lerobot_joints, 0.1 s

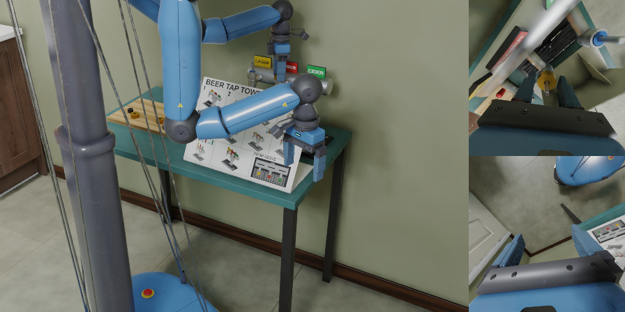R joints 41 -10 125 0 -113 -41, 290 -401 236, 1 -1 -100, 0 100 -1, 94. L joints -17 40 60 0 -101 164, 636 47 272, 0 0 -100, -55 -84 0, 45. Torso joints 821. Base. Camera -616 -1202 969, 55 66 -50, 76 -64 -1
{"right_j1.pos": 41.5, "right_j2.pos": -10.4, "right_j3.pos": 124.8, "right_j4.pos": 0.0, "right_j5.pos": -113.4, "right_j6.pos": -41.5, "right_grip.pos": 100, "left_j1.pos": -17.0, "left_j2.pos": 40.4, "left_j3.pos": 60.4, "left_j4.pos": -0.2, "left_j5.pos": -100.9, "left_j6.pos": 163.9, "left_grip.pos": 47, "t1.pos": 821.0, "forward.pos": 0.0, "left.pos": 0.0, "turn_left.pos": 0.0}

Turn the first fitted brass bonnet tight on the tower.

{"right_j1.pos": 41.5, "right_j2.pos": -10.4, "right_j3.pos": 124.8, "right_j4.pos": 0.0, "right_j5.pos": -113.4, "right_j6.pos": -41.5, "right_grip.pos": 100, "left_j1.pos": -16.9, "left_j2.pos": 40.5, "left_j3.pos": 60.2, "left_j4.pos": -0.2, "left_j5.pos": -100.9, "left_j6.pos": 166.2, "left_grip.pos": 5, "t1.pos": 821.0, "forward.pos": -0.1, "left.pos": -0.2, "turn_left.pos": 0.0}
